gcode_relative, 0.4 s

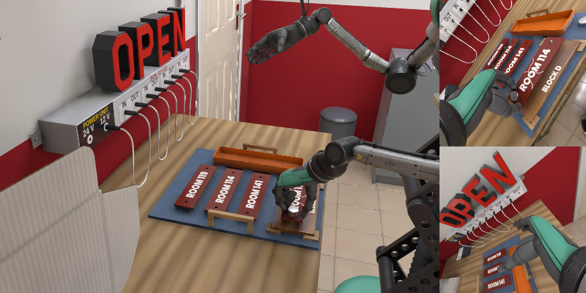R 557 -176 318, 29 87 -39, 86 -42 -31, 96, tips 15 -12 123, 21 106 124, 4 106 125, -13 107 122, -28 104 102. L 392 254 63, 0 1 -100, -89 46 1, 34, tips 15 -22 125, 24 -72 126, 6 -71 125, -10 -40 63, -22 -40 57. Base. Camera 360 1084 633, 23 -86 -45, -96 -26 2

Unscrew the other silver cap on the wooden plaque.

T2 G91 G1 X0.7 Y1.1 Z-0.6 A0.2 B0.4 C-37.5 S34.0
T2 M100 (ring) -0.1 0.7 1.4
T2 M100 (little) 0.4 0.2 1.4
